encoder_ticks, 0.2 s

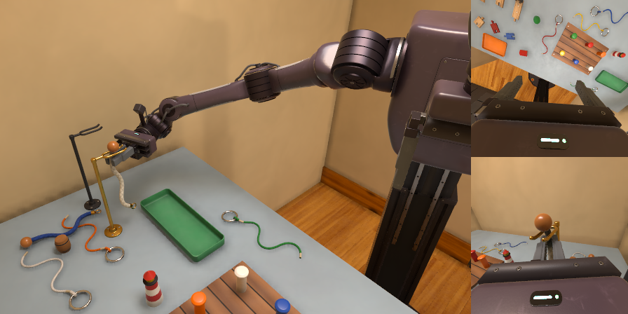R joints 140 125 -134 43 -31 67 37, 303 -774 1015, 100 3 0, 3 -100 0, 11. L joints 162 -7 -137 89 -23 71 -159, 441 -51 1279, 0 0 -100, 0 -100 0, 110. Torso joints 799. Base. Camera 833 -141 1537, -74 -37 -56, -45 89 0
3642,3469,528,2543,1691,2810,2470,11,3894,1969,491,3065,1785,2861,240,110,799,0,0,2048

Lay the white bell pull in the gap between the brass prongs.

3654,3465,513,2530,1696,2814,2470,0,3894,1970,491,3067,1785,2861,240,110,799,0,0,2048
